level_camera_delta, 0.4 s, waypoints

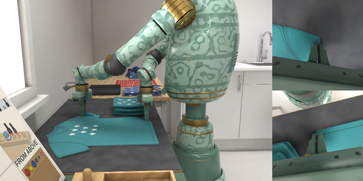R 47 366 1164, 1 100 -1, 5 -1 -100, 3. L -272 366 1239, 0 100 -1, 38 1 93, 4. Base. Camera 1180, 0 20 98, 100 1 0

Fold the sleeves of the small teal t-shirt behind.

R492485501500498500497 L499485497500498500497 B500500500
